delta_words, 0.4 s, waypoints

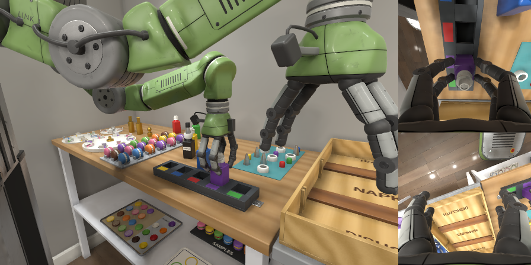R 152 99 247, 0 100 0, -51 0 86, 126, tips 18 -74 147, 18 74 147, -18 74 147, -18 -74 147. L 45 233 527, 0 100 0, 64 0 77, 36, tips 19 25 147, 18 -27 147, -18 -27 147, -18 27 147. Base. Camera 1170, -1 25 97, 100 4 0

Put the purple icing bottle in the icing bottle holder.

R right 0 tipaway 0 L left 1 up 20 open 23t500513500i500487500m500488500r500513500 B500500500
